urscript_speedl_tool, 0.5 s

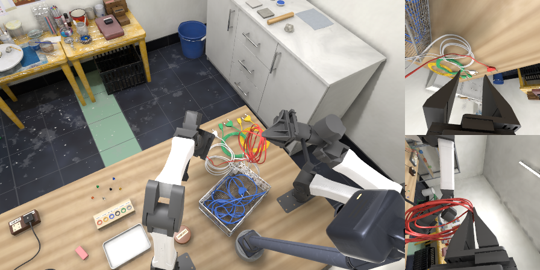R 190 635 433, -96 -29 2, 29 -96 -2, 5. L 5 929 543, 29 85 45, -88 5 47, 50. Camera 1039, 2 83 56, 100 -2 0

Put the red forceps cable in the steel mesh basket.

speedl(in_tool([0.000, 0.000, 0.000, 0.00, 0.00, 0.00]), a=5) # right
rq_move(241) # right
speedl(in_tool([-0.060, 0.055, 0.146, -0.53, -0.10, -0.66]), a=5) # left
rq_move(106) # left
